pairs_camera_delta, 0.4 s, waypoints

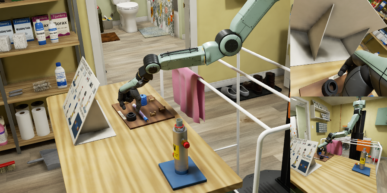R -69 54 1711, 7 90 42, -86 -15 48, 36, tips 20 18 149, 19 94 150, 8 53 89, -14 49 80. Camera 830, -8 -90 -42

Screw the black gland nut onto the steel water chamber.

position x=+1 y=+35 z=+16 rotation rx=-0.1 ry=-0.9 rz=-0.5 grip=+1 thumb thumb_x=+1 thumb_y=+0 thumb_z=+0 middle middle_x=+0 middle_y=+0 middle_z=+0 ring ring_x=+0 ring_y=+0 ring_z=+0
